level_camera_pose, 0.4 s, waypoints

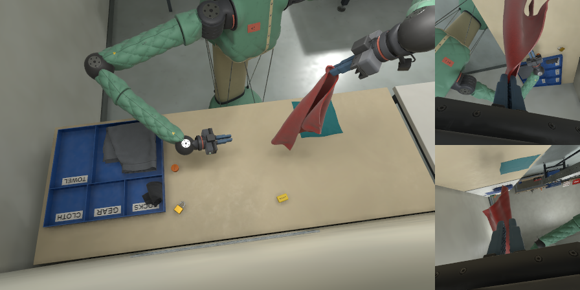R 31 980 430, 95 21 25, -25 0 97, 8. L 332 542 451, -44 87 24, -48 0 -88, 3. Base. Camera 1237, -2 93 37, 100 2 0
R508745357595521525475500597008 L583636363456587524452500412003 B500500500

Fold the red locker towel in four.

R508745357595521525475500597009 L583636363456587524452500412000 B500500501
